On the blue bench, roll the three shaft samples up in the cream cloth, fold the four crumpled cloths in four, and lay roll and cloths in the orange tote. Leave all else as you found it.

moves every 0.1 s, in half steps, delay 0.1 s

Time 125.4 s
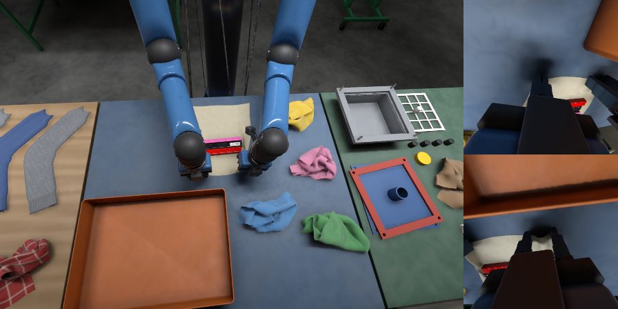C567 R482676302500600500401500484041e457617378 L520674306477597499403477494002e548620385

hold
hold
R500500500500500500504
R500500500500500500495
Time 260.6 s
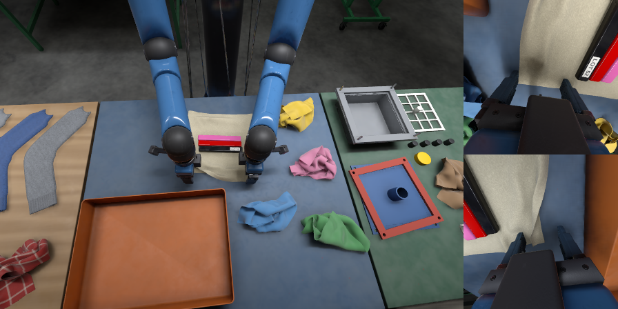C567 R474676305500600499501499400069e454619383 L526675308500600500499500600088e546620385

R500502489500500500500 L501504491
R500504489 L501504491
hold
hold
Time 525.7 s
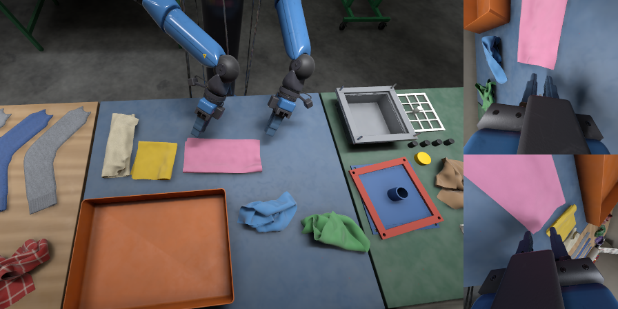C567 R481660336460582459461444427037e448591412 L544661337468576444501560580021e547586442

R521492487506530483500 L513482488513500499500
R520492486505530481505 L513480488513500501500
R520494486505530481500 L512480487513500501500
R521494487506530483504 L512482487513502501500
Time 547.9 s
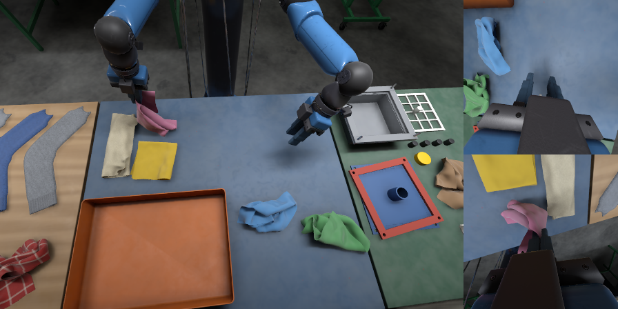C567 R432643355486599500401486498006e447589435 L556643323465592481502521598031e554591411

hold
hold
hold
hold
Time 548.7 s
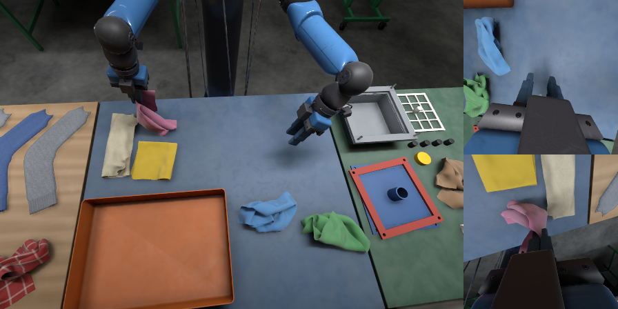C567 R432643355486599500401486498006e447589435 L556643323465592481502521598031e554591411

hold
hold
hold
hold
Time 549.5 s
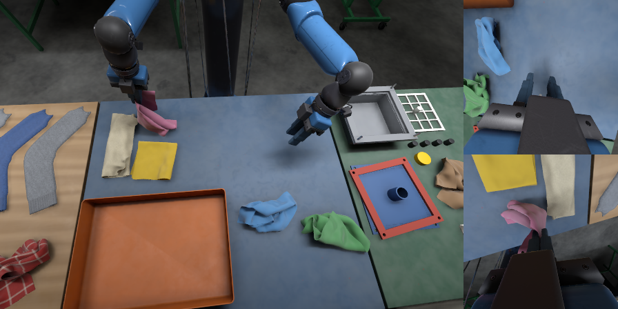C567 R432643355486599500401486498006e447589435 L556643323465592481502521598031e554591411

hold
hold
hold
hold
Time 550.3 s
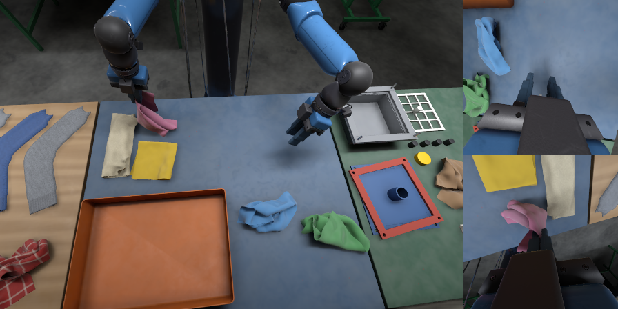C567 R432643355486599500401486498006e447589435 L556643323465592481502521598031e554591411

hold
hold
hold
hold
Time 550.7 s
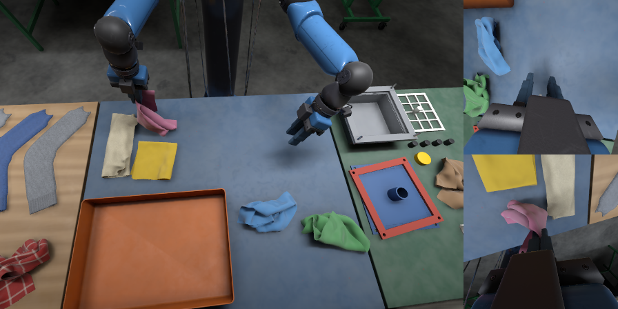C567 R432643355486599500401486498006e447589435 L556643323465592481502521598031e554591411

hold
hold
hold
hold
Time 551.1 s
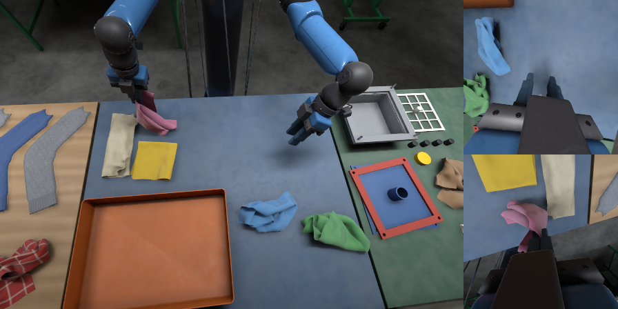C567 R432643355486599500401486498006e447589435 L556643323465592481502521598031e554591411

hold
hold
hold
hold
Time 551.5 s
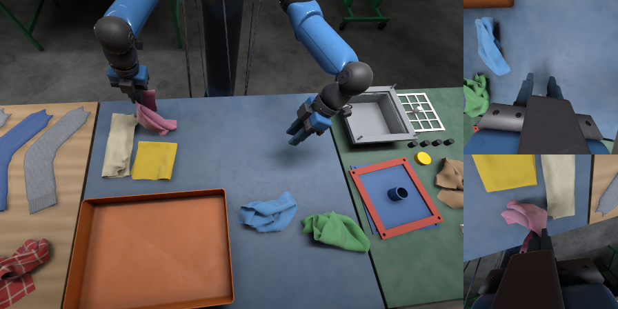C567 R432643355486599500401486498006e447589435 L556643323465592481502521598031e554591411

hold
hold
hold
hold
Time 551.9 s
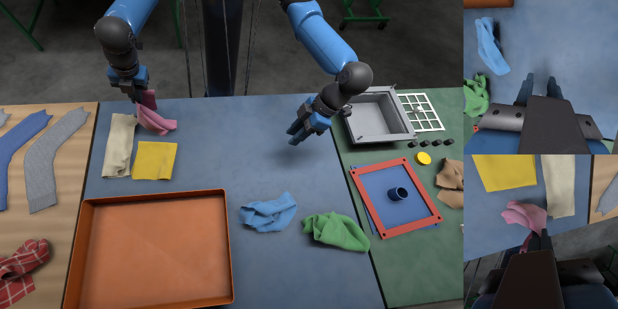C567 R432643355486599500401486498006e447589435 L556643323465592481502521598031e554591411

hold
hold
hold
hold
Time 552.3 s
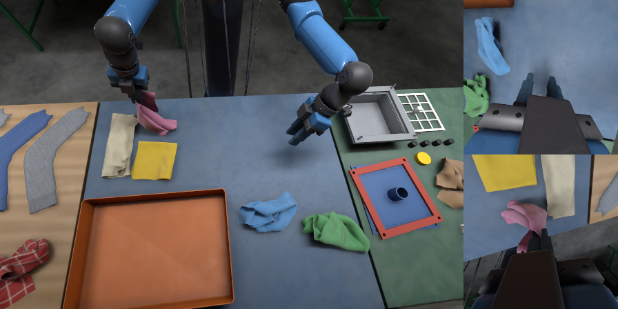C567 R432643355486599500401486498006e447589435 L556643323465592481502521598031e554591411

hold
R504494499
R506488498497500499500 L498498501501498502500
R510482498495500498500 L496496501500498506500
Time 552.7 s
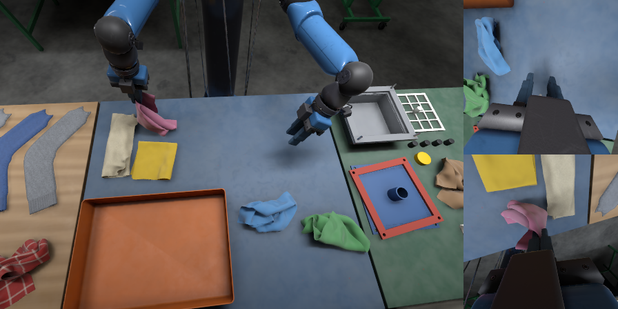C567 R432643355486599500401486498006e447589435 L556643323465592481502521598031e554591411

R514476497493500494500 L494496502499496509500
R520466496491500493500 L495494504499494513500
R524458495489502494500 L493492505500494515500
R527452493488502492500 L491492506500494517500
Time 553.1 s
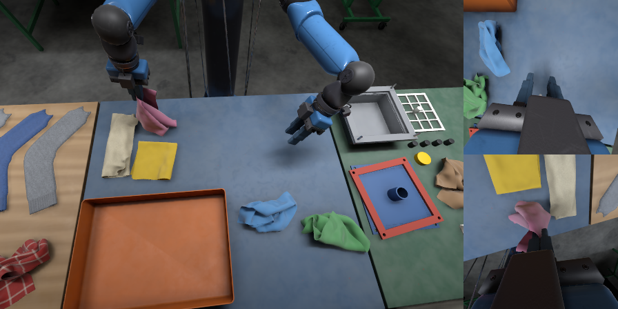C567 R435637354490599494401489499006e447588437 L555642324460589480497521598031e554591412

R530446490487500490500 L491492506501492519500
R532442489486500491500 L489490504499492520500
R534442488486502491500 L487490505499492520500
R535446484486502493500 L487490505499492520500
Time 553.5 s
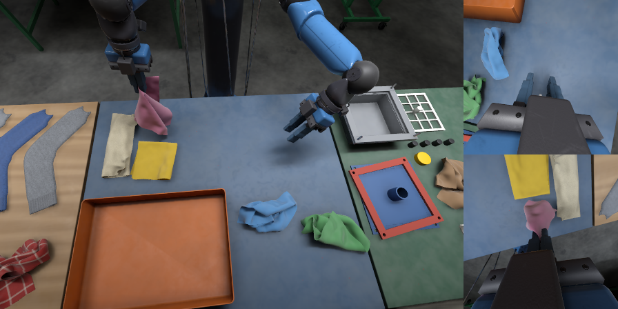C567 R442626352495599484400495500006e446587439 L552640325449583477489520597031e553591413

R538450476487500494500 L484490504499492520500
R542458470488500496500 L482492503499492520500
R544462465490500497500 L480492504499492520500
R543464461491500499500 L478492504502492521500
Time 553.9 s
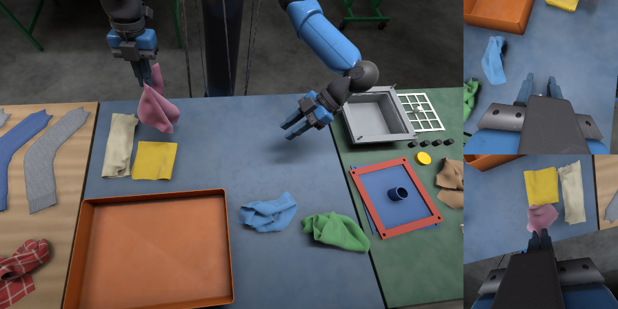C567 R450615348499597475400500501006e443588436 L549638326439574473480518596031e553591414

R543464461489500500500 L476492505502492521500
R543464463489500500500 L475490503499492520500
R543464463491500499500 L474490504499492520500
R543466463491500499500 L472492505499492520500
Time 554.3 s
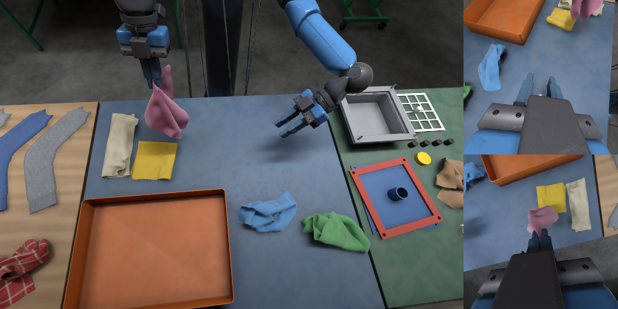C567 R461606338499594467400500502006e443591423 L543636327429563469471513595031e551591418

R543466461489500500500 L472492505499492520500
R542468460491500499500 L471492503499492520500
R543470457491500499500 L471492503499492520500
R542474453491498499500 L472492505500492522500
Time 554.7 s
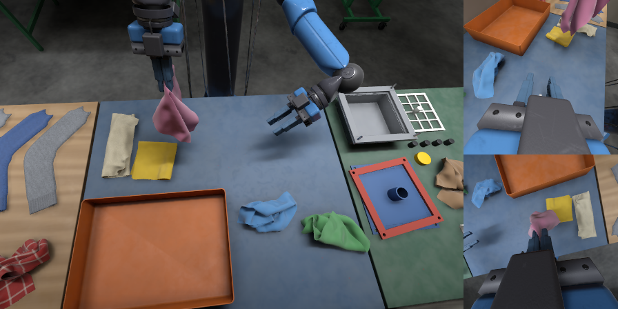C567 R469600331499592461400500502006e445591415 L538635328423553465464509593031e550591420

R540476454493498499500 L474490504499492520500
R537480457493500499500 L475492503499494518500
R531484464494500500500 L477494503500494515500
R525486471496500500500 L482494503501494513500
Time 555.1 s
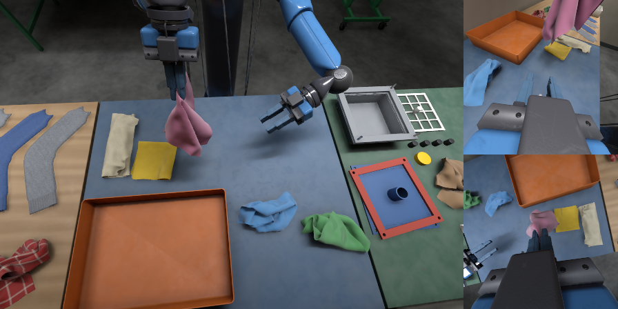C567 R478594321499590456400500502006e450590404 L532633328418542460458504591031e549590423

R521488477 L486494503500496511500
R512492482497500499500 L492496501499498507500
R508496488 L494498500500498504500
R505498496
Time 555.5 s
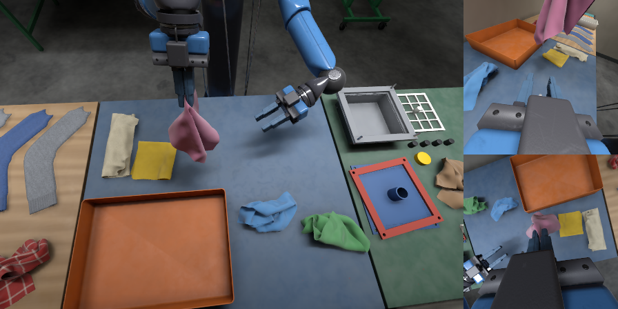C567 R482592315499589454400500502006e454589398 L529632329417535458455501589031e548590425

hold
hold
hold
hold
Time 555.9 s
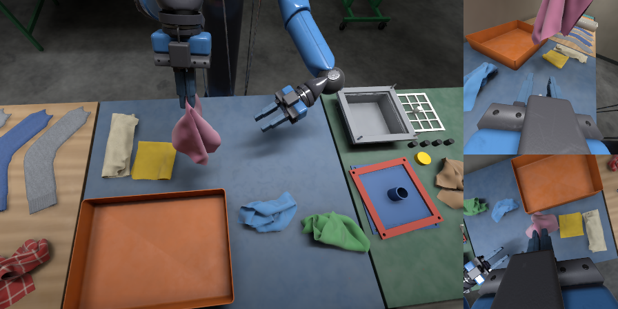C567 R483592315499588453400500502006e454589398 L528632329416534457454500589031e548590425

hold
hold
hold
hold
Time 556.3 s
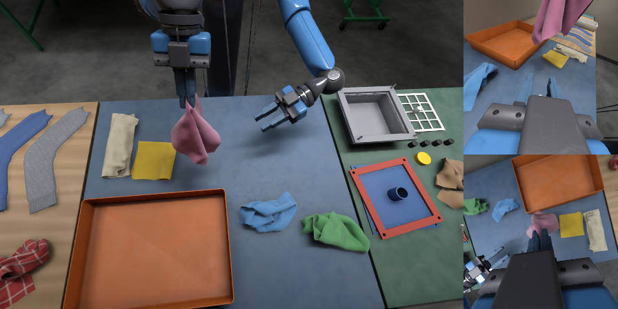C567 R483592315500588453400500502006e454589398 L528632329416534457454500589031e548590425

hold
hold
hold
hold
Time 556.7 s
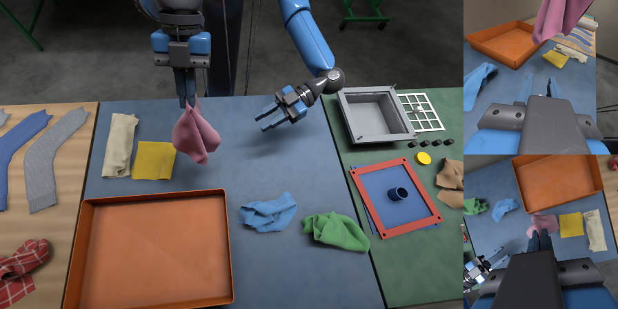C567 R483592315499588453400500502006e454589398 L528632329416534457454500589031e548590425

hold
hold
hold
hold
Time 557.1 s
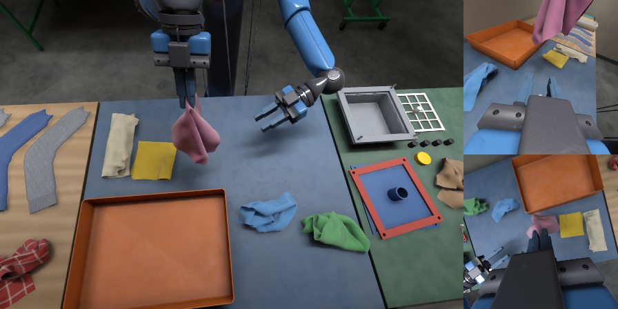C567 R483592315499588453400500502006e454589398 L528632329416534457454500589031e548590425

hold
hold
hold
hold
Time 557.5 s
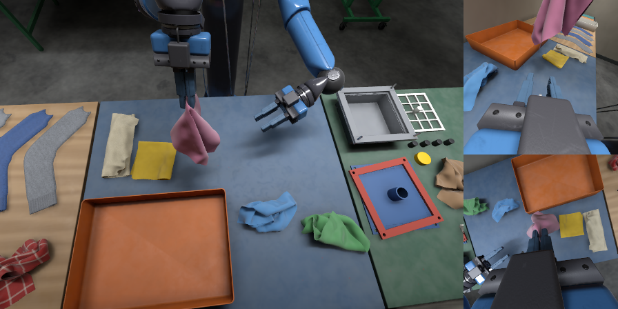C567 R483592315499588453400500502006e454589398 L528632329416534457454500589031e548590425

hold
R500500500
hold
hold
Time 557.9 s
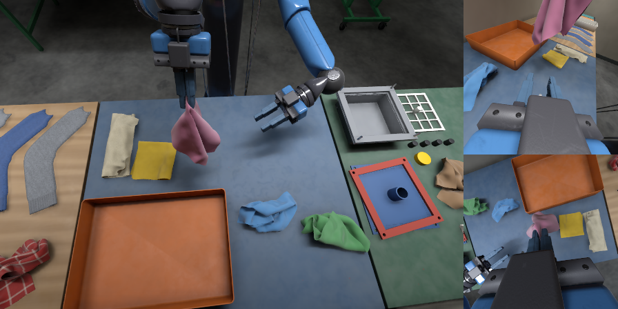C567 R483592315500588453400500502006e454589398 L528632329416534457454500589031e548590425

hold
hold
hold
hold
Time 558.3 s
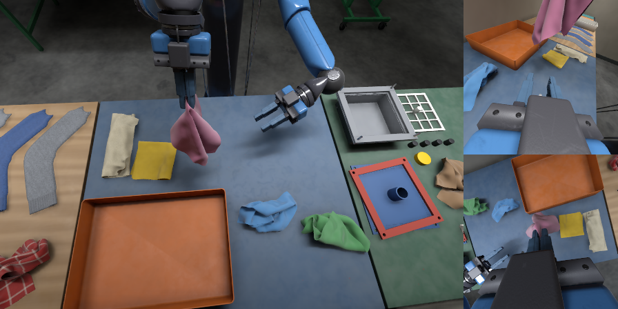C567 R483592315500588453400500502006e454589398 L528632329416534457454500589031e548590425

hold
hold
hold
hold
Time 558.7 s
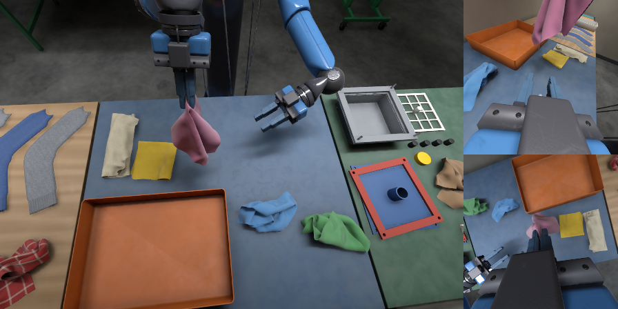C567 R483592315499588453400500502006e454589398 L528632329416534457454500589031e548590425

hold
hold
hold
hold
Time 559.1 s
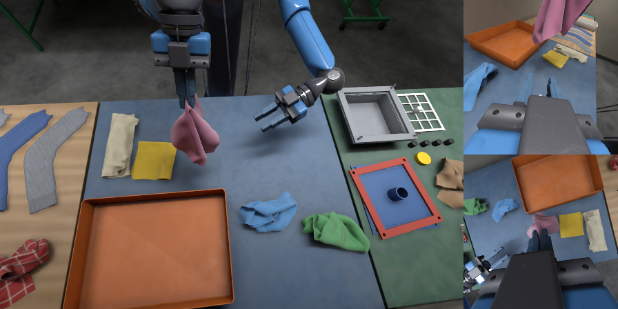C567 R483592315499588453400500502006e454589398 L528632329416534457454500589031e548590425

hold
hold
hold
hold
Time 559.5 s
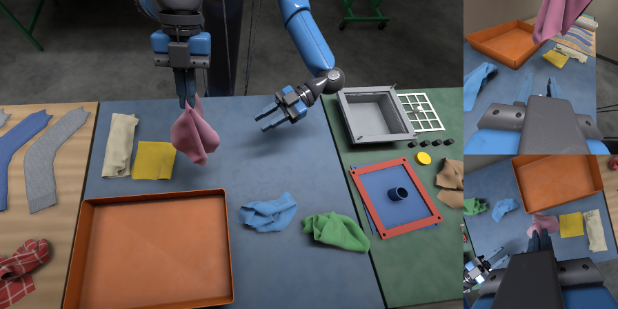C567 R483592315499588453400500502006e454589398 L528632329416534457454500589031e548590425

hold
hold
hold
hold
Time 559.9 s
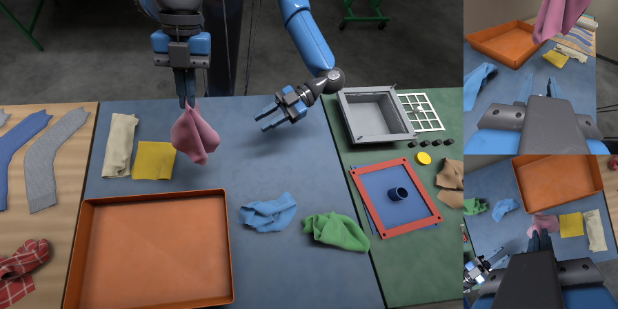C567 R483592315500588453400500502006e454589398 L528632329416534457454500589031e548590425

hold
hold
hold
hold
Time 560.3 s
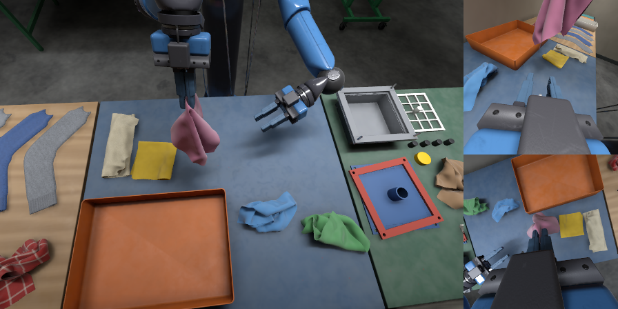C567 R483592315500588453400500502006e454589398 L528632329416534457454500589031e548590425

hold
hold
hold
hold
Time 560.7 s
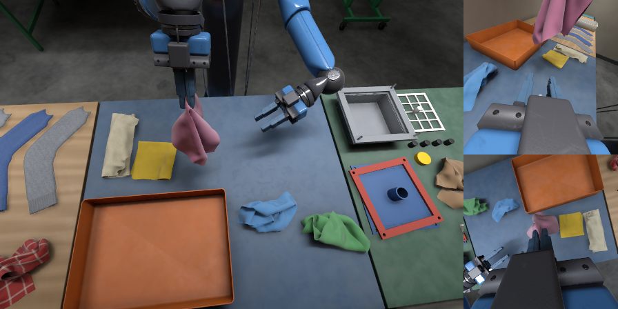C567 R483592315500588453400500502006e454589398 L528632329416534457454500589031e548590425

hold
hold
hold
hold
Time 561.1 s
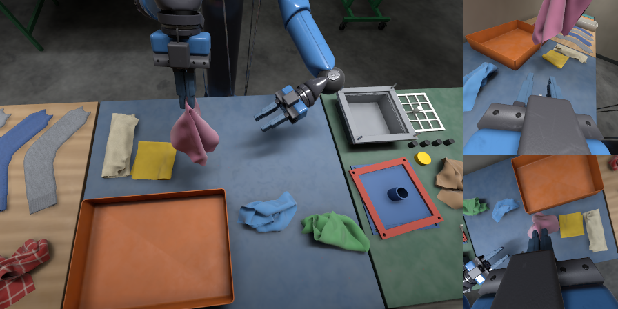C567 R483592315500588453400500502006e454589398 L528632329416534457454500589031e548590425

hold
hold
hold
hold
